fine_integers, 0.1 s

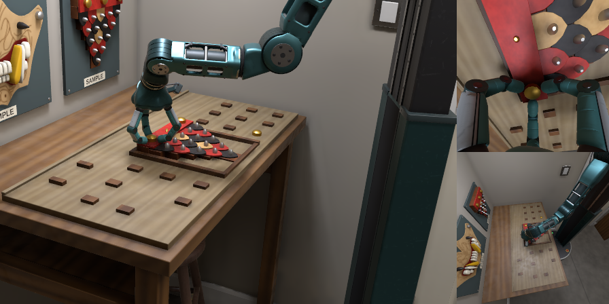R 502 -37 47, 0 1 -100, -40 92 1, 32, tips 0 -25 136, 21 12 136, -21 12 136. Base. Camera 336 1295 601, -2 -92 -39, -100 -1 7
50220,-3679,4696,-6357,30765,92,3211,0,-2481,13622,2069,1195,13643,-2110,1218,13626,0,0,0

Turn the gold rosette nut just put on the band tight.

50102,-3761,4589,-13245,28501,90,2472,0,-1881,13622,1669,995,13643,-1710,1018,13626,2,0,1
